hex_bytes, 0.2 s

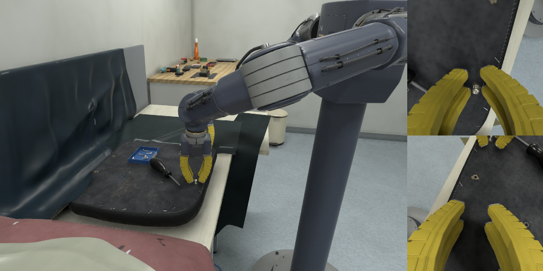R -3 468 954, 2 64 -77, -100 -2 -4, 31. L -21 479 766, -1 100 5, 100 0 6, 15. Camera 563, 0 39 92, 100 -1 0

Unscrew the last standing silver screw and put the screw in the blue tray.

800800801800800800BA87EB8537FF7BD7FEDAFDF7
